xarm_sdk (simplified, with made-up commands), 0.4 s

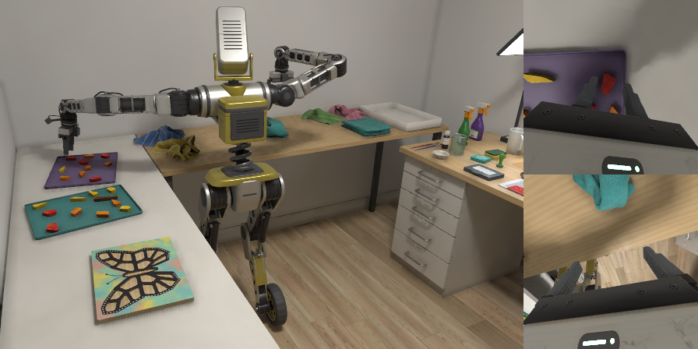R 320 -338 257, 0 0 -100, 0 -100 0, 110. L 449 663 51, 7 15 -99, 93 -38 0, 45. Base. Camera -1632 554 750, 85 -35 -39, -37 -93 1
right.set_servo_cartesian([320.2, -338.0, 256.8, -180.0, 0.0, -0.1])
right.set_gripper_position(850)
left.set_servo_cartesian([449.4, 663.4, 50.9, 179.8, -9.5, 67.8])
left.set_gripper_position(351)
base.move(0.0, 0.0, 0.0)

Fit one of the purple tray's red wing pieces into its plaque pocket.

right.set_servo_cartesian([320.2, -338.0, 256.9, -180.0, 0.0, -0.1])
left.set_servo_cartesian([448.5, 664.1, 44.4, 179.9, -9.8, 67.9])
left.set_gripper_position(273)
base.move(-0.1, 0.0, 0.0)
